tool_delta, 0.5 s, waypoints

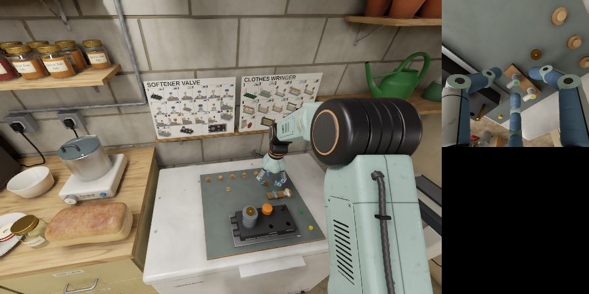R 212 598 503, 0 100 0, 90 0 43, 47, tips 0 -32 146, 28 15 146, -27 16 146. Base. Camera 704, 0 63 78, 100 0 0

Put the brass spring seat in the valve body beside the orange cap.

R539530535500500474499t500499500i500499500m500501500 B500500500
